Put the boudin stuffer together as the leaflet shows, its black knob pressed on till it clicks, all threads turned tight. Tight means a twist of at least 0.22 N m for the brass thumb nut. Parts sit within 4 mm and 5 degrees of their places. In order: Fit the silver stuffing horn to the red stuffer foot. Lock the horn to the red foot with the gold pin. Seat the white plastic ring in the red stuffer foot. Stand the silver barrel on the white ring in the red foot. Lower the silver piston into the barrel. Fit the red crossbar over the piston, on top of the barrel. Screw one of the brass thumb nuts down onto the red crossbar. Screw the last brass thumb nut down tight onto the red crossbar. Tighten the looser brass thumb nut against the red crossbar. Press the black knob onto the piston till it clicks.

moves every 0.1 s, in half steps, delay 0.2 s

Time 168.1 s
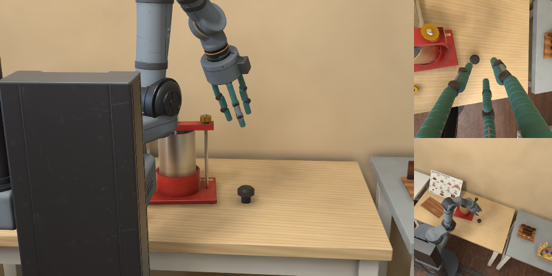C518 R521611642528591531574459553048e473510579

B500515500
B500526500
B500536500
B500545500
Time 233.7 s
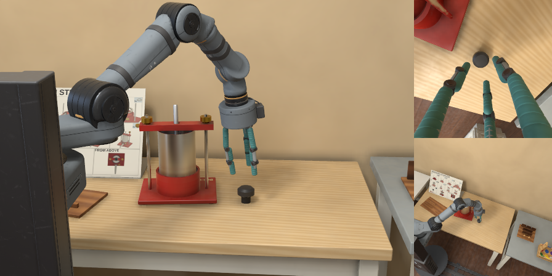C518 R526655648508599506536492593067e486548610

R501562504496500509500
R502548502498500502500
R502532502
R502520500
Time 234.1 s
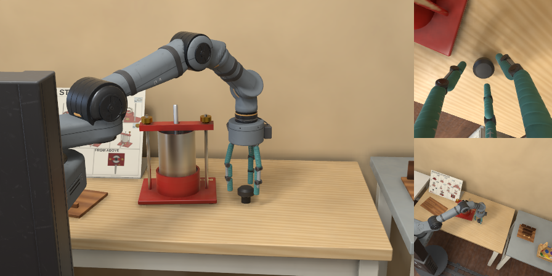C518 R527669649500600500536500593076e491564615

hold
R500502500
hold
hold
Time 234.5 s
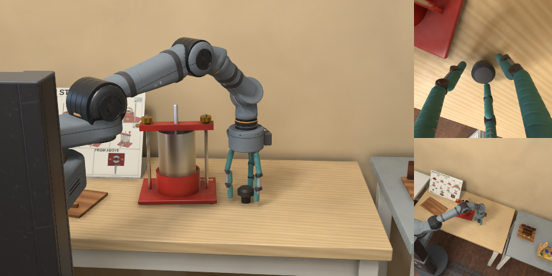C518 R527671649500600500536500593076e491565615

R500500500500500500460
R500500500500500500460
R500500500500500500460
R500500500500500500460
R500500500500500500460
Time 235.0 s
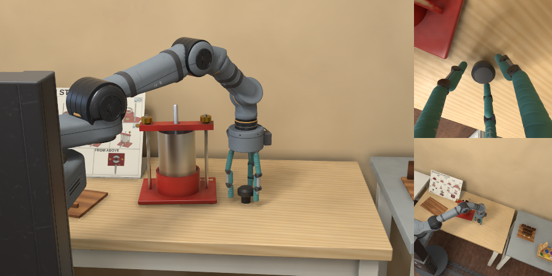C518 R527671649500600500536500593064e491565615

R500500500500500500460
R500500500500500500460
R500500500500500500490
R500500500500500500490
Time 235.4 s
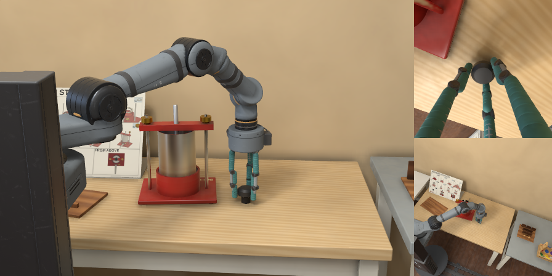C518 R527671649500600500536500593048e491565615

R500500500500500500490
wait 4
R500494500
R500486500
R500470500502500498500
R502454500503498495500
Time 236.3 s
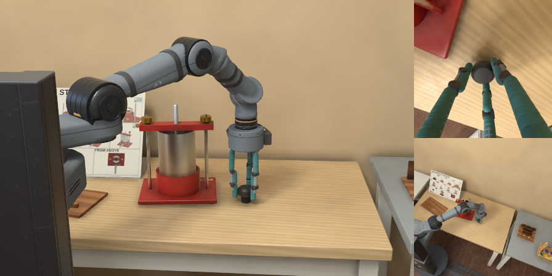C518 R527670649500600500536500593048e491564615

R502428500504498491500
R500408502510498486500
R500396502513498481500e462402458
R500392502514496479500
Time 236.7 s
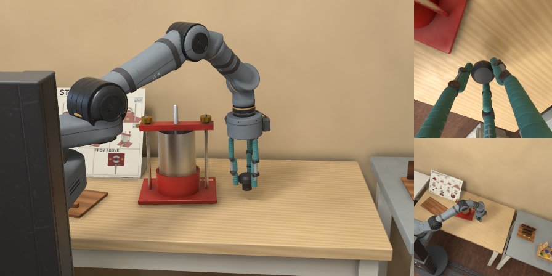C518 R527656650508600505535492594048e487550611

R502390502514496479500
R497392505511496482500
R483398507506496489500
R467404510503496495500
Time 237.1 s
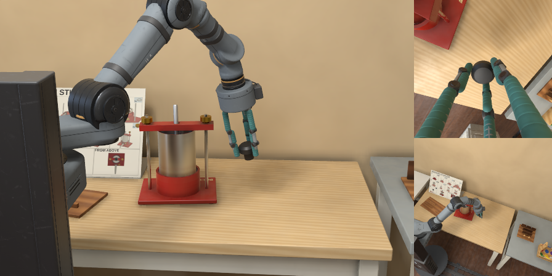C518 R527630650524596517529476593048e476531601

R448416514
R428428518499496506500
R413440522494496513500
R405446524487496519500
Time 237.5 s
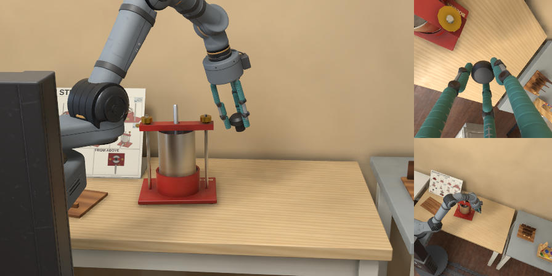C518 R515612653523596519527475593048e465521596

R401452525482496522500
R399456525480496524500
R402458522480496522500
R410462521483496517500
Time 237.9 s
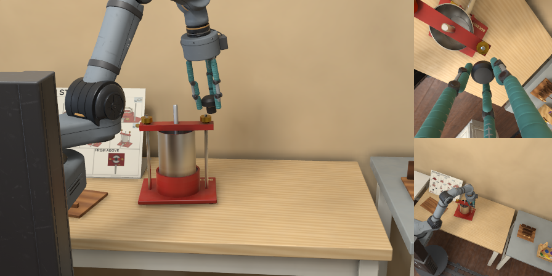C518 R496602657510599509527489596048e458520601

R432472517488498512500
R453482511493500507500
R478492504497500505500
R494498501
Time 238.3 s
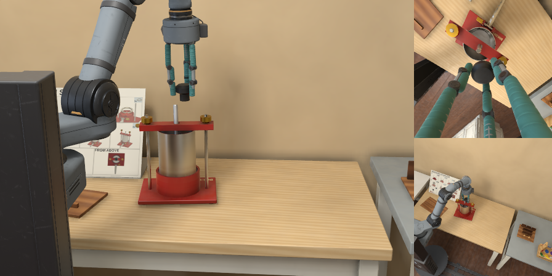C518 R481596660501600500526500597048e453521608

hold
hold
R495502507
R490506512
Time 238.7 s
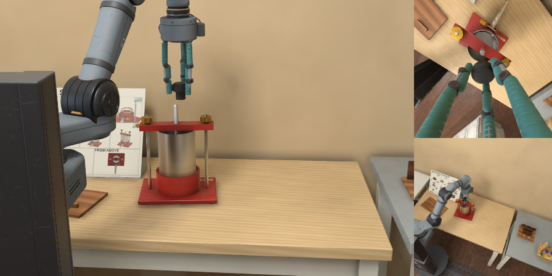C518 R481596660500600500526500597048e453521608

R484514521
R480518524
R485518519
R492514512
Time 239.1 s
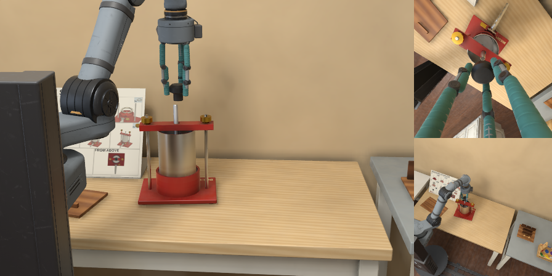C518 R477599665500600499525501597048e452522611

R497508505
hold
hold
hold
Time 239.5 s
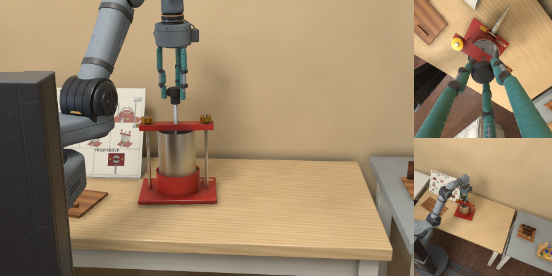C518 R477600666500600500525500597048e452523613

hold
R500502500
R500504500
R500508500e508504499
R500510500
R502510500
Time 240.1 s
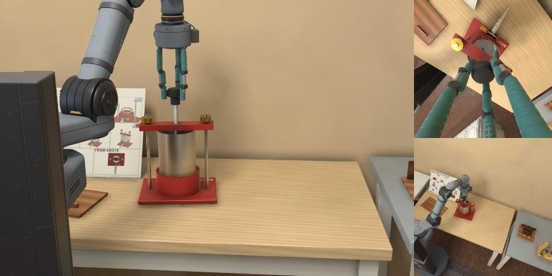C518 R476601666500600500526500597048e452523612

R502510500
R500512498
R500512498
R500510500
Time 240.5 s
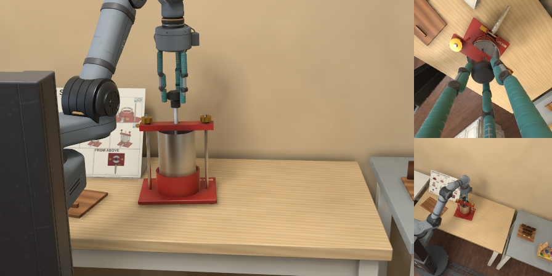C518 R477604666500600500525500597048e453524612

R500510500
R500510500
R500508498
R500500500
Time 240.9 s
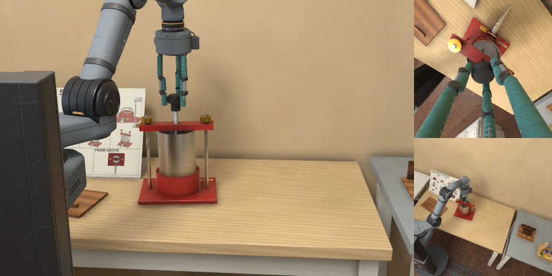C518 R477606666500600500525500597048e453524612

hold
hold
hold
hold
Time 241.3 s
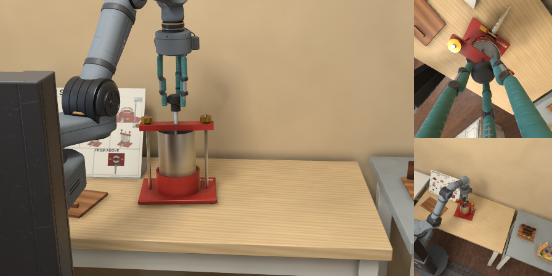C518 R477606666500600500525500597048e453524612

hold
R500502498
hold
R500506500
R500510500
R500514500
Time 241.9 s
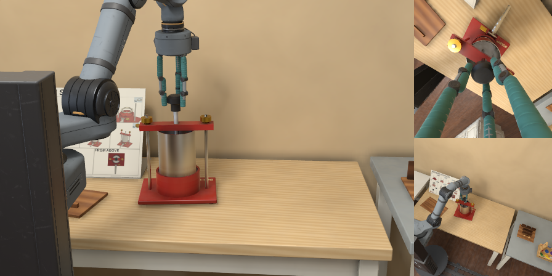C518 R477606666500600500526500597048e453524612

R500518500
R500520500
R500522500
hold
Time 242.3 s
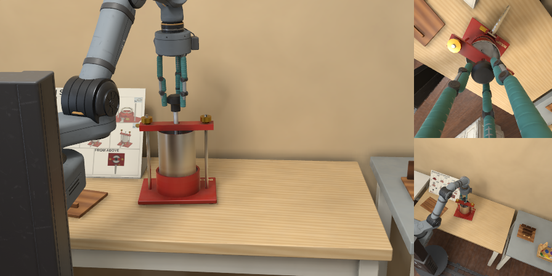C518 R477606666501600501525499597048e453524612

hold
R500516498
R500514498
R500510498
R500504498
